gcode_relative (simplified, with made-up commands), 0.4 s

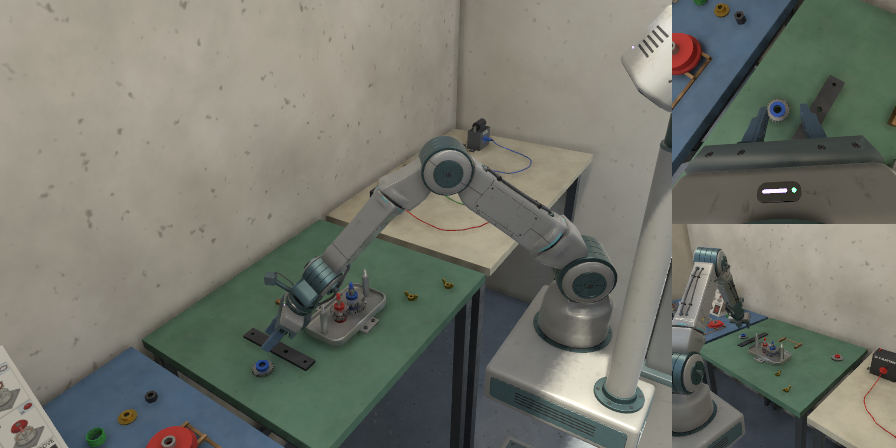R 624 399 87, 52 36 -78, 57 -82 0, 46. Base. Camera -165 1069 970, 55 -67 -50, -79 -60 -7

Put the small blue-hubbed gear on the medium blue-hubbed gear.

G91 G1 X2.6 Y15.9 Z-19.9 A-0.4 B0.1 C1.2 S45.6
